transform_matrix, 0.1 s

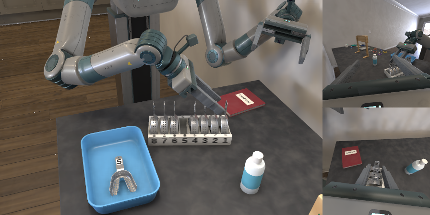R 708 -78 117, 31 65 -70, 90 -44 -1, 42. L 695 132 229, 63 -76 -12, -76 -65 12, 128. Camera 1252 -526 633, -71 35 -61, 45 89 -1
right matrix: 0.311 0.897 0.313 0.708 0.623 -0.442 0.645 -0.078 0.717 -0.006 -0.697 0.117; gripper: 0.042
left matrix: 0.165 -0.755 0.634 0.695 -0.017 -0.645 -0.764 0.132 0.986 0.115 -0.120 0.229; gripper: 0.128

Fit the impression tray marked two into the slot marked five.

right matrix: 0.311 0.897 0.315 0.708 0.623 -0.442 0.645 -0.077 0.718 -0.004 -0.696 0.115
left matrix: 0.164 -0.756 0.634 0.695 -0.017 -0.645 -0.764 0.132 0.986 0.115 -0.118 0.229
